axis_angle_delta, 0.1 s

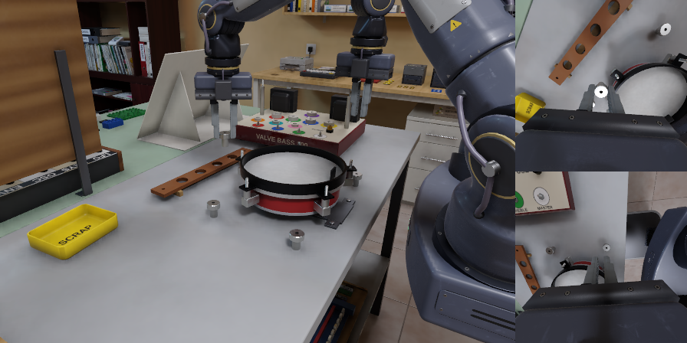R 339 -154 171, -1 0 -100, -100 0 1, 9. L 565 43 137, 0 0 -100, -83 -56 0, 23. Base. Camera 142 644 369, 45 -80 -40, -87 -50 1

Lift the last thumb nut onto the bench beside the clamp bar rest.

right position: 0.0 0.0 0.0; gripper: 1.0
left position: 1.2 1.8 -1.8; rotation: 0.00 0.00 -1.00 26.0; gripper: 1.4
base: 0.0 0.0 0.0
